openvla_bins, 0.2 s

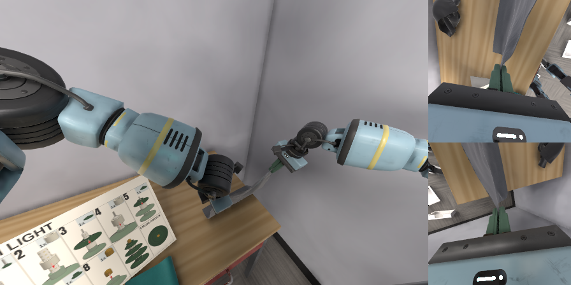R 243 110 588, -29 65 71, -45 -74 49, 2. L -2 189 478, -4 57 82, 45 74 -49, 2. Base. Head -6 34. Camera 1452, 0 -82 -57

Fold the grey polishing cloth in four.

135 142 122 124 129 127 0 135 143 122 123 129 127 0 128 128 128 128 128
